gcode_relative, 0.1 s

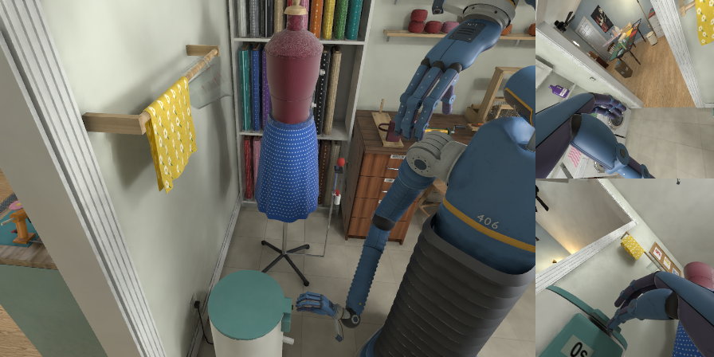R 439 -403 520, 69 -70 -18, 13 -12 98, 25, tips 15 22 144, 23 61 143, 6 61 142, -10 62 137. L 530 -82 1536, 0 0 -100, -100 0 0, 116, tips 15 27 139, 23 -111 142, 6 -111 142, -11 -111 137. Camera 1048 139 1755, -51 -64 -57, -79 62 0

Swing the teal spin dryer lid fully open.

T1 G91 G1 X6.2 Y-4.3 Z-0.7
